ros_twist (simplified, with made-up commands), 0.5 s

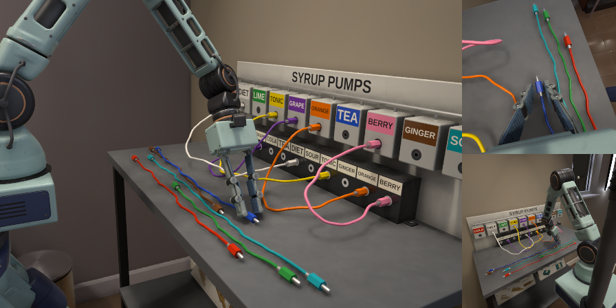R 462 -204 891, 2 -49 -87, -100 -5 1, 27. Base. Camera 47 -869 1221, 47 84 -27, 88 -48 2

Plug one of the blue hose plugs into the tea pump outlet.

twist: {linear: {x: 0.001, y: 0.001, z: -0.012}, angular: {x: 0.00, y: 0.00, z: 0.00}}
gripper: {position: 0.027}
cmd_vel: {linear: {x: 0.000, y: 0.000}, angular: {z: 0.000}}
